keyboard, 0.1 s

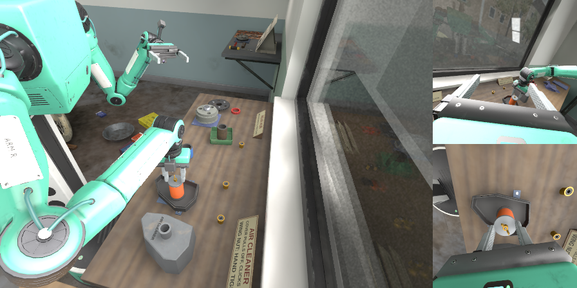R -129 578 504, -1 100 0, 100 1 -1, 46. L -162 297 858, 57 7 -82, -81 -14 -57, 110. Camera 1414, 2 64 77, 100 -2 0

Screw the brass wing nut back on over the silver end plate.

R> d1 x29
